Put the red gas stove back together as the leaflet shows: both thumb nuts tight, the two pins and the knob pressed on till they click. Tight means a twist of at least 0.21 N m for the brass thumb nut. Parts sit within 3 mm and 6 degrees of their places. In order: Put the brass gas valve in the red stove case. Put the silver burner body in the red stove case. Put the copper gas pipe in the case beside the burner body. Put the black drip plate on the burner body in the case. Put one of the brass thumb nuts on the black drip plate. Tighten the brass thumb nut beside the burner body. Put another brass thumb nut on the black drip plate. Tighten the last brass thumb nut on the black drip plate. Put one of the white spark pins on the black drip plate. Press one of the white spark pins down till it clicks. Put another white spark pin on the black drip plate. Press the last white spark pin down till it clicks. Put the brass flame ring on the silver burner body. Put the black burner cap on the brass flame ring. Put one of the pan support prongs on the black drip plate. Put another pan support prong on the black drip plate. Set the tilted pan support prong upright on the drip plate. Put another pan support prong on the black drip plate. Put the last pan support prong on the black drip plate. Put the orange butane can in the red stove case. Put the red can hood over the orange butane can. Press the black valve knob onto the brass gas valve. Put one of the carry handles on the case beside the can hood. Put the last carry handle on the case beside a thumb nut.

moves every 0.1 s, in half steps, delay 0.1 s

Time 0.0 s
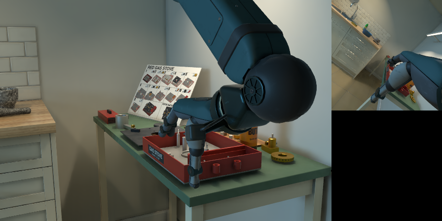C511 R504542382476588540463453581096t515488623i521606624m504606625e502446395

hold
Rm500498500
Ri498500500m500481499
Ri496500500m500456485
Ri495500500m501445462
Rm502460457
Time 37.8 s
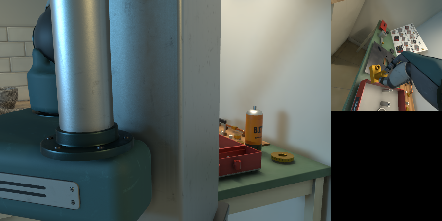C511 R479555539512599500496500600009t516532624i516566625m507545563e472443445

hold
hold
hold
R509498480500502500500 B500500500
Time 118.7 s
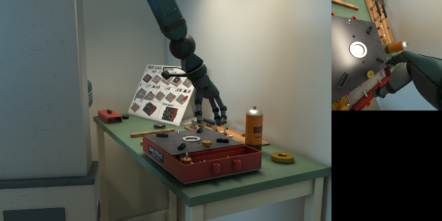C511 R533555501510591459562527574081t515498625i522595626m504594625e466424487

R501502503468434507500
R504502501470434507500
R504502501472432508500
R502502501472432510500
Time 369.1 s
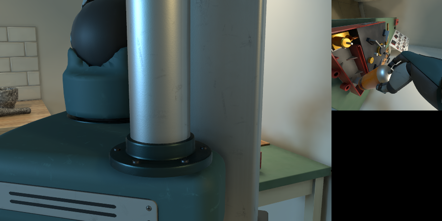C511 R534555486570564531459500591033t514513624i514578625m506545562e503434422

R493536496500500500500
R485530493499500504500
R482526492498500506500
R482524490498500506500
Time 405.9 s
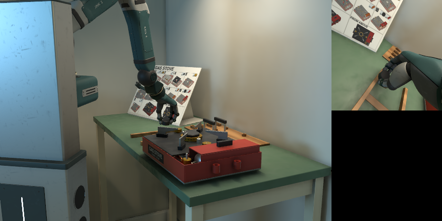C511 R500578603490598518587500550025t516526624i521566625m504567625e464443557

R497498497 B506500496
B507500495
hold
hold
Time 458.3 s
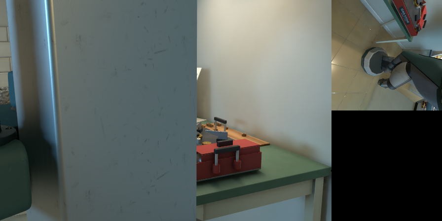C511 R401558494455580459589541483014t515526625i515567626m506544574e428448454

R500500500500500500500 B519499414
B518499414
R500500500 B518499416
B518499419
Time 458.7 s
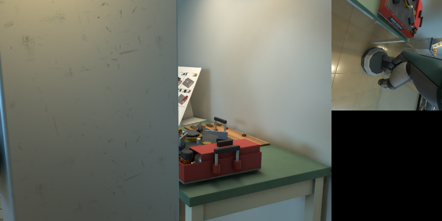C511 R427558512447580471582541461014t515526625i515567626m506544574e443448467

B517499423
B515499427
B514499433
B513499440
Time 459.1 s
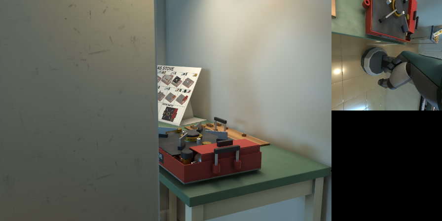C511 R454558522442580484572541444014t515526625i515567626m506544574e459448475

R498500499 B512499447
B510499454
B508500463
R498498499 B506500472
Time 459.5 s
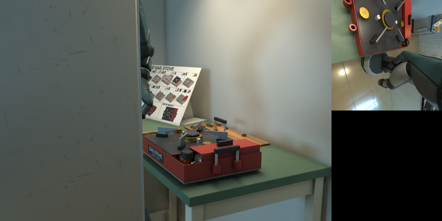C511 R471558525440580492563541434014t515526625i515567626m506544574e468448477

B505500481
R497500501 B503500490
R497500501
hold
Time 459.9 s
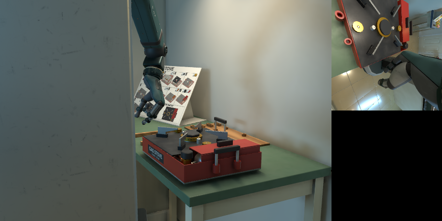C511 R479558526440580496559541430014t515526625i515567626m506544574e473448478

hold
hold
hold
hold
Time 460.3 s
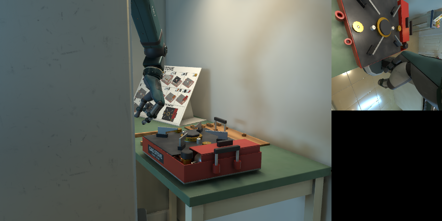C511 R479558526440580496559541430014t515526625i515567626m506544574e472448478

R507480504504498501500
R518466514510496501500
R545474531523492501500
R568490549534488500500
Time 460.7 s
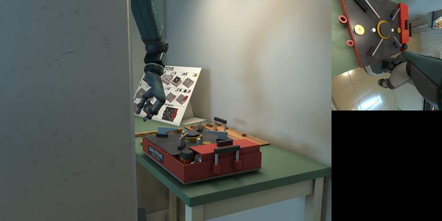C511 R481553529439580499560545434014t515526625i515567626m506544574e474445476

R582498558539484498500
R583500561540482494500
R582500560539480490500
R581500562538478487500
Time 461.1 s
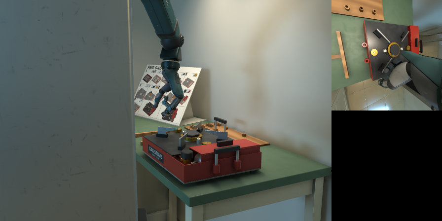C511 R499553542440579513569559457014t515526625i515567626m506544574e481446475

R582500564537476484500
R583500562536476480500
R583500561536476478500
R583500562533476475500
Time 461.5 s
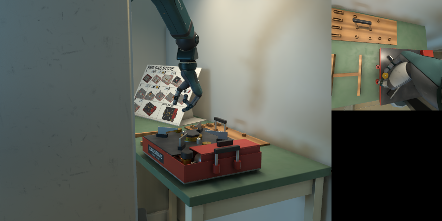C511 R514553554445581523579559483014t515526625i515567626m506544574e485450475

R580500564532476472500
R583500562531476470500
R583500561529476467500
R583500561528476465500
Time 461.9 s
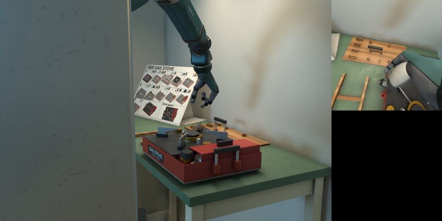C511 R532553569456584532590543512014t515526625i515567626m506544574e491457477

R583500562527478462500
R579504561525478462500
R569526552519482466500
R554548541515488473500
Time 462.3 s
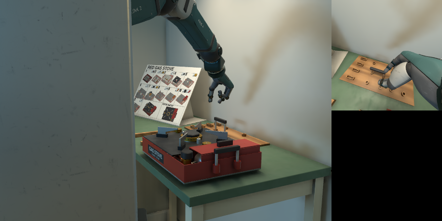C511 R550553582472586541593514534014t515526625i515567626m506544574e496469479

R532554525512494483500
R514548509507498492500
R504528501
hold
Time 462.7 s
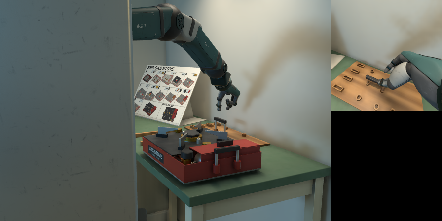C511 R558563589480586546592500540014t515526625i515567626m506544574e499485482

hold
hold
hold
hold
R498516508
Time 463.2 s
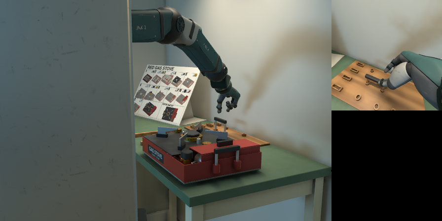C511 R558564589480586547592499540014t515526625i515567626m506544574e500486482

R493532517501500503500
R491540522
R491538520
R493534517502498501500
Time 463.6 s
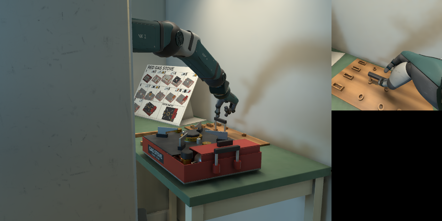C511 R557572593479586547592500540014t515526625i515567626m506544574e499498483

R493526515
R497516510
hold
R500500500
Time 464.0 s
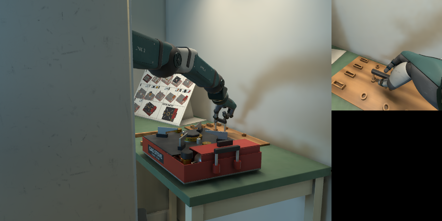C511 R556576595479585547591500541014t515526625i515567626m506544574e497509482

hold
hold
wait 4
R503500499
hold
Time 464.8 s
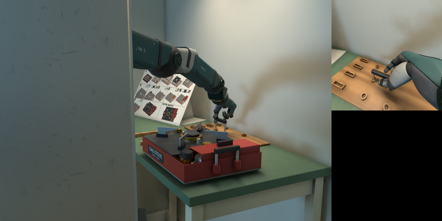C511 R556576595479585548591500541014t515526625i515567626m506544574e498509482

R500500500
hold
Rt500507500i500495500
hold
Rt500507500i500494500
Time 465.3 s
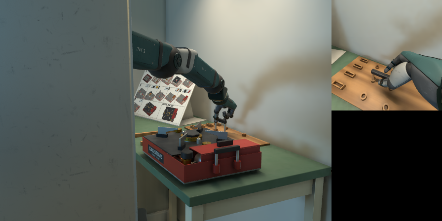C511 R556576595479585548591500541013t515527625i515566626m506544574e497509482

Rt500506500i500494500
Rt500506500i501494500
Rt500506500i501494500
Rt500504498i501496498
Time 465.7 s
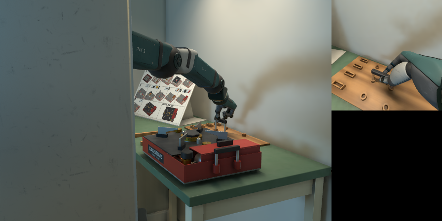C511 R556576595479585548591500540001t515535625i516559626m506544574e498509482

Rt500508497i501492497m500500498
Rt501512495i502489495m501500497
hold
Rm500500497
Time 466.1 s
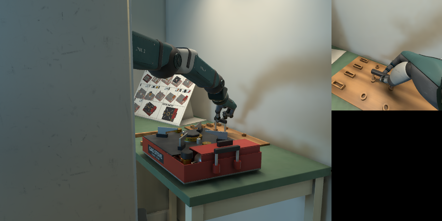C511 R556576595479585548591500541000t515536625i516558625m506544572e497509482

Rm500500497
Rt501510497m500500497
hold
Rm500500497
R500492500
R500480500
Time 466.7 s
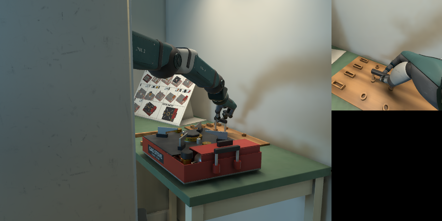C511 R556576595479585548591500540000t515536624i517558625m507544568e497509482

R500470500m500500497
R501464498
R501464498
R500466500i501490497m500501498
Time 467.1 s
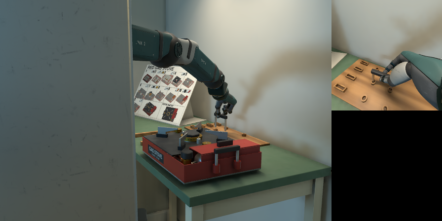C511 R556569595479585548591500540000t515536624i517558625m507544564e498498483

R498476499
hold
hold
hold
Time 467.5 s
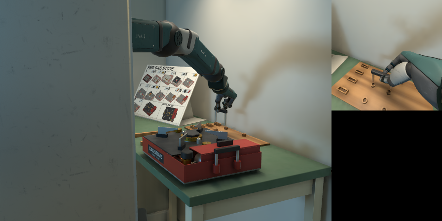C511 R556565594479585548591500540000t515536624i516558625m507545562e498494483

hold
R478498497500498500500
R451498490500494500500
R423498484500492500500
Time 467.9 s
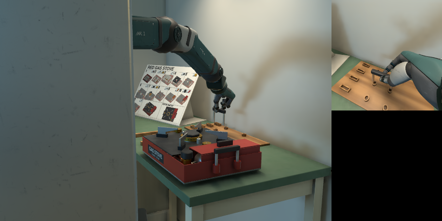C511 R551565594478585547591500542000t515536624i516558625m507545562e496487484

R406500480500490500500t502511497
R397500479500488500500
R397504481499488502500
R414526485497490501500
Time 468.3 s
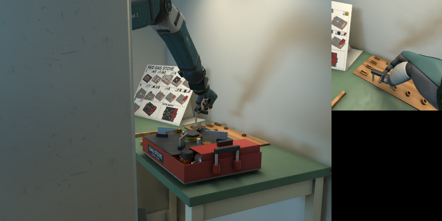C511 R533565589475585546588499548000t516537625i516559626m507545562e491473484

R438550490497492501500
R466558495
R487548500
R496528499
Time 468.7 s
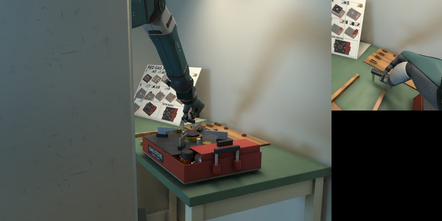C511 R522575587473585544585500552000t516537625i516559626m507545562e487472486

hold
hold
R500500500
hold
R499502502495494496500
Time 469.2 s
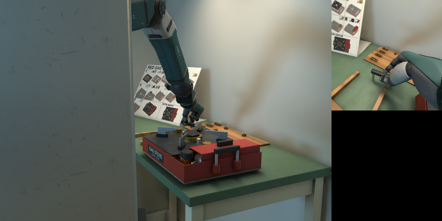C511 R521577587472585544585500552000t516537625i516559626m507545562e487475486

R499504502489486490500
R501502504480478485500
R498500506475470481500
R498500508474464477500
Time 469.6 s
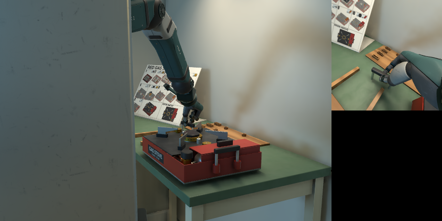C511 R521578587476593528576500565000t517537625i516559625m507545562e487477487

R496500507476460476500
R496500505479460474500
R494500504481460475500
R494500504483458474500
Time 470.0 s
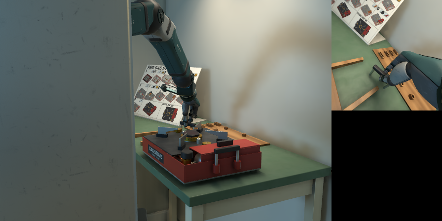C511 R521578588490599507553500585000t518537625i516559625m507545562e486480488

R495500503486458472500
R495502503488458473500
R493502502490458472500
R494502500493458470500
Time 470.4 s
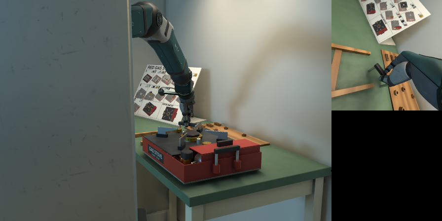C511 R521578588511599498523500597000t518537625i516559625m507545562e484481489

R494502500495458469500t498510496
R494502500498460468500
R492504498500460466500
R493504496503462465500
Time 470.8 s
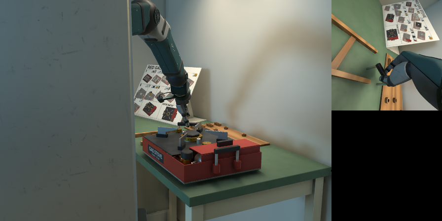C511 R520578588535594503492500600000t516536624i516559625m507545562e483478489

R495504496505464464500
R495504496508466461500
R496504494511468459500
R496506494515472461500
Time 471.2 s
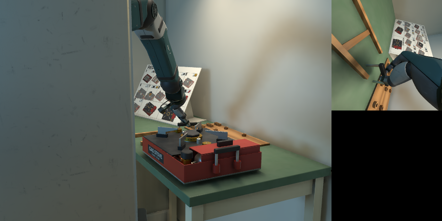C511 R520578587557579521466500594000t516536624i516559626m507545562e481475489

R496506494517476461500
R497506495512482468500
R499504497509488478500
R501502498506494487500
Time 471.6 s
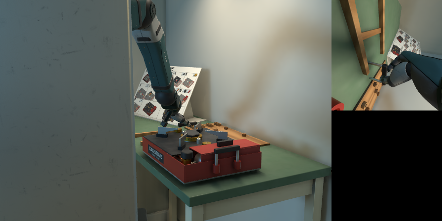C511 R520578587569563536454500589000t516537624i516559626m507545562e480476489

hold
hold
hold
hold
R500488500
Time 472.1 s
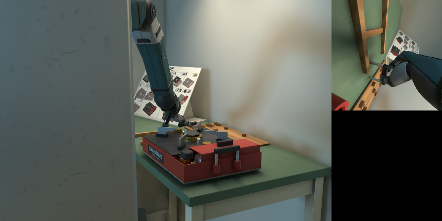C511 R520578587571559538453500588000t516537624i516559626m507545562e480476489

R500474500
R500466500
R500466500
R500466500
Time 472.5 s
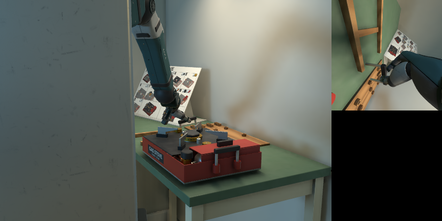C511 R520572587571559538453500588000t515537624i516559626m507545562e480471488

R500470500
R502482501
hold
hold
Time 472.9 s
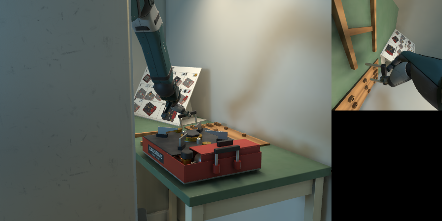C511 R520568587571559538453500588000t515537624i516559626m507545562e479468487

R500498500
R497496497
R481490488500498500500
R459480476500496500500t502510497i502489496
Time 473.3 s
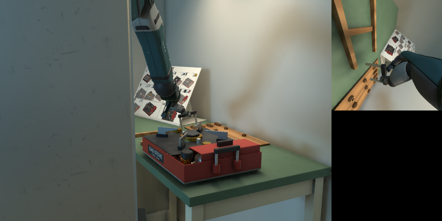C511 R518567586571559538452500588000t515537624i516559626m507545562e479466487

R438470463500494500500
R423462452499492502500
R416458448499490502500
R412458446499488502500
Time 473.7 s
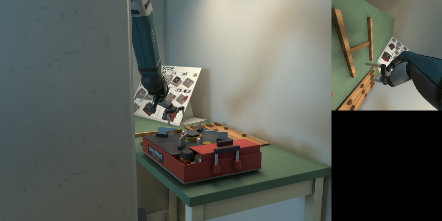C511 R505561578568560542448500585000t516536624i517558625m507545562e474457484

R414458447499488502500
R414458447499488502500
R416460448499488502500
R421462451499488502500
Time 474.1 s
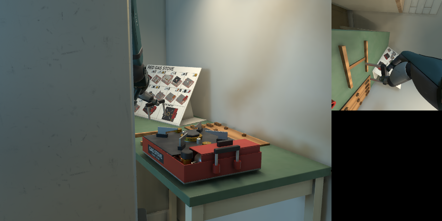C511 R484550565563561549439499579000t516536624i517558625m507545562e463440474

R436470463499490502500
R454480473499492502500
R475490486
hold
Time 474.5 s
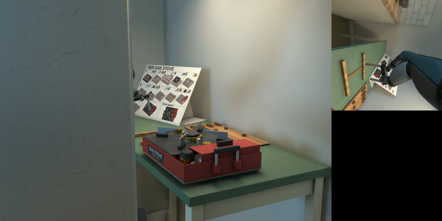C511 R474546559560561552435499576000t516536624i517558625m507545562e459434469

hold
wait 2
B500500499
B497500497
B494500495
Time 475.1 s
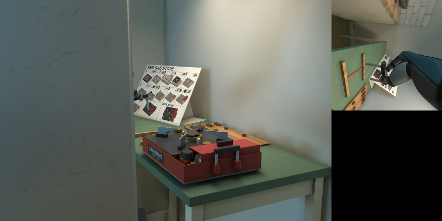C511 R474546559559561552435499576000t516536624i517558625m507545562e459433468

B494500495
B498500494
B500500488
B501500477
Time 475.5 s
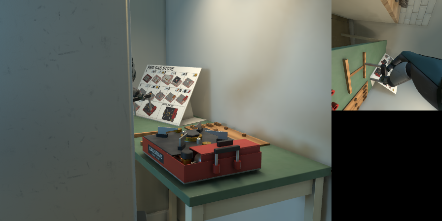C511 R477546556560561551436499577000t516536624i517558625m507545562e461433467

B502500465
R503498499 B502500454
R502500501 B502500445
B502500438
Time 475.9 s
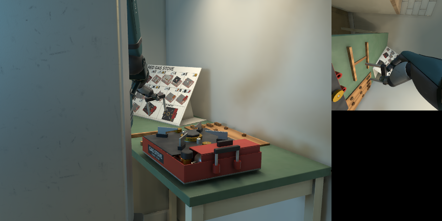C511 R496546554566561544446499584000t516536624i517558625m507545562e471433466

B502500432
R503500499 B502500427
B503500424
R502500501500500500500t503510497i501489496 B503500422
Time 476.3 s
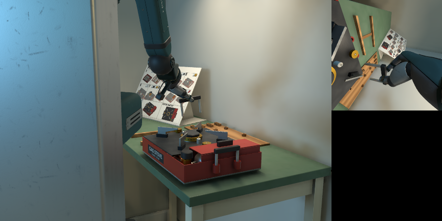C511 R528546542574561529465499594000t516536624i517558625m507545562e486433462

B503500422
B503500424
B502500428
B502500433
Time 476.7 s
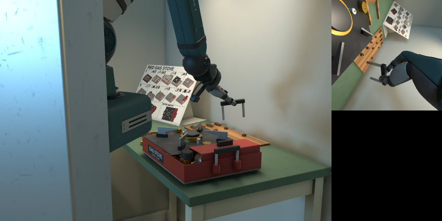C511 R561546523578561511487499599001t518536624i516558625m507545562e501433454

B502500440
R498498499 B502500448
Rt500511497 B502500457
B502500467
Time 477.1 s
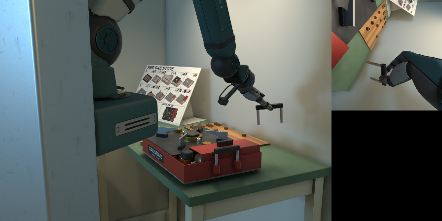C511 R582546503579561497505499600001t518536624i516558625m507545562e510433447

R500500500 B501500478
R499500502 B500500489
R497500501
hold
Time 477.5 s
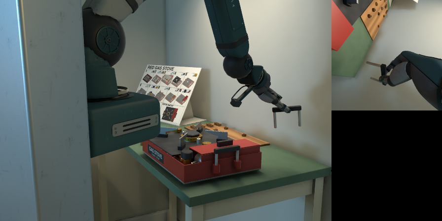C511 R588546496579561493510499599001t517536625i516558625m507545562e512433445

hold
hold
hold
R481500513500496500500
R460500527501492503500
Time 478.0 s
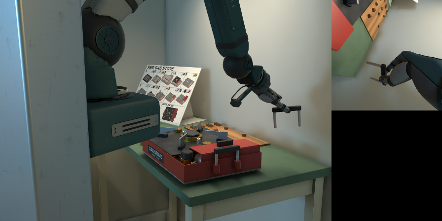C511 R587546496579561493510499599001t517536625i516558625m507545562e512433445

R439498539501488503500
R426498548501486503500
R419498556501484503500
R414500558501482504500
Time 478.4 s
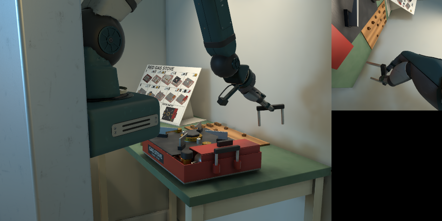C511 R575546504578562500502498600001t517536625i516558625m507545562e507432448

R412500558501482504500
R414500558503482505500
R413500560503482505500
R411500560501480504500
